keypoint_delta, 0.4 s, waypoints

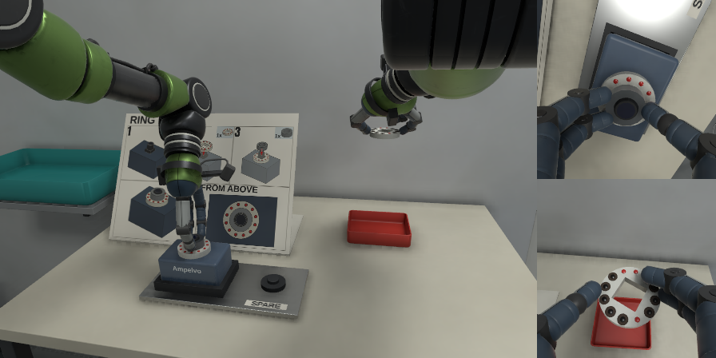R 220 174 753, 17 60 78, 99 -12 -12, 44, tips 0 -32 145, 12 22 145, -12 37 147. L -149 321 601, 1 100 -1, 1 -1 -100, 25, tips 0 22 144, 12 -22 146, -12 -19 145. Base. Camera 419, -2 34 94, 100 5 0

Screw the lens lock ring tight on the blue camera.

R500500500515498498486502501t500510498i500499500m500482496 L502500500497500496497500505t500501500i500499500m500499500 B500500500
